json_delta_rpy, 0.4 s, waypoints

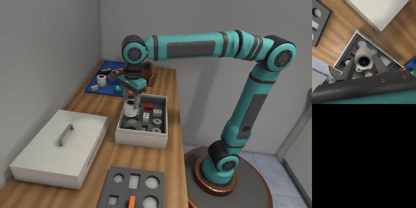R 547 218 989, 0 -1 -100, 89 -46 0, 53. Base. Camera 322 850 1442, 16 -82 -55, -96 -26 12

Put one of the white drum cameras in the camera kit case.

{"arm": {"position": {"x": -5.1, "y": 9.1, "z": -46.9}, "rotation": {"roll": 0.3, "pitch": -0.2, "yaw": 0.0}, "grip": 0.43}}
